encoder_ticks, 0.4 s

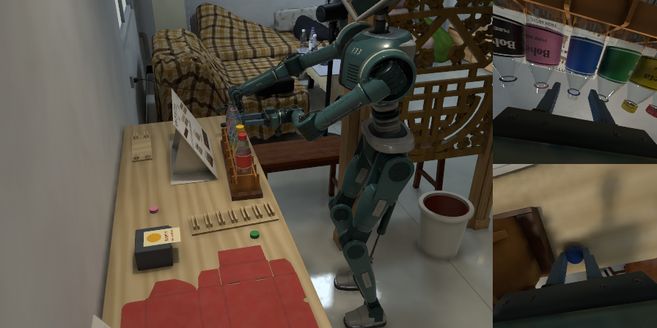R joints 62 32 -80 43 -103 70 3, 569 -333 20, -1 1 -100, 16 -99 -1, 30. L joints 53 -5 -100 78 -33 -96 -78, 520 -83 204, 99 12 -1, -12 99 0, 54. Torso joints 470. Base. Camera 522 1696 971, 1 -88 -48, -100 2 -4
2750,2407,1142,2541,881,2840,2080,30,2657,1994,913,2933,1670,956,1163,54,470,0,0,2048

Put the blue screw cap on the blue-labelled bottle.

2819,2490,1138,2709,886,2933,2014,24,2680,1998,937,2870,1686,1029,1178,54,470,0,0,2048
